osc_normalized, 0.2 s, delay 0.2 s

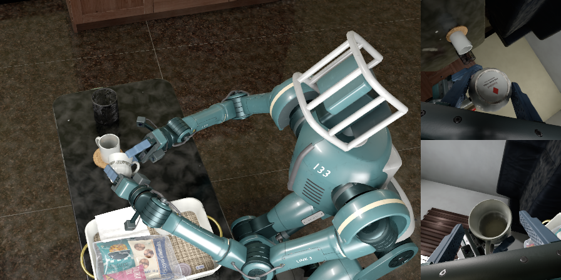R 568 -212 237, 87 47 13, 30 -31 -90, 94. L 592 -178 229, 26 -92 -29, 70 -2 71, 65. Camera 717 821 1483, -24 -62 -74, -95 31 5

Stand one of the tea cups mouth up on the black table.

[0.013, 0.004, 0.001, 0.000, 0.000, 0.000, -0.71, 0.001, 0.001, 0.000, 0.000, 0.000, 0.000, -0.01]
